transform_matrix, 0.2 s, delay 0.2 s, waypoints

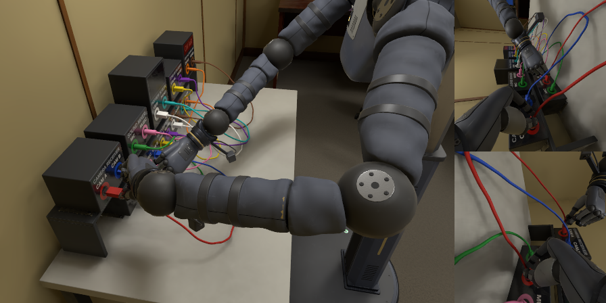R 577 202 53, 73 4 -68, 8 99 14, 0, tips 14 39 125, 16 55 126, 6 45 64, -10 42 58, -22 41 52. L 578 371 167, 75 -4 -66, -1 100 -7, 0, tips 15 -38 125, 17 -55 127, 7 -44 66, -10 -42 59, -22 -41 53. Base. Camera 267 829 673, 15 -78 -61, -98 -18 0
right matrix: -0.682 0.075 0.727 0.577 0.153 0.987 0.041 0.202 -0.715 0.139 -0.685 0.053; gripper: 0.000; thumb: 0.014 0.039 0.125; index: 0.016 0.055 0.126; middle: 0.006 0.045 0.064; ring: -0.010 0.042 0.058; little: -0.022 0.041 0.052
left matrix: -0.661 -0.010 0.750 0.578 -0.059 0.998 -0.038 0.371 -0.748 -0.070 -0.660 0.167; gripper: 0.000; thumb: 0.015 -0.038 0.125; index: 0.017 -0.055 0.127; middle: 0.007 -0.044 0.066; ring: -0.010 -0.042 0.059; little: -0.022 -0.041 0.053
base: 0.000 0.000 0.000

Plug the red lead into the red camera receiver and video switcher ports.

right matrix: -0.680 0.079 0.729 0.584 0.153 0.988 0.036 0.200 -0.717 0.136 -0.683 0.053; thumb: 0.016 0.053 0.120; index: 0.018 0.042 0.121; middle: 0.006 0.045 0.063; ring: -0.010 0.043 0.056; little: -0.021 0.041 0.052
left matrix: -0.661 -0.012 0.751 0.582 -0.060 0.998 -0.037 0.370 -0.748 -0.069 -0.660 0.167; thumb: 0.016 -0.055 0.120; index: 0.018 -0.039 0.121; middle: 0.007 -0.045 0.064; ring: -0.010 -0.043 0.057; little: -0.022 -0.042 0.052
base: 0.000 0.000 -0.001
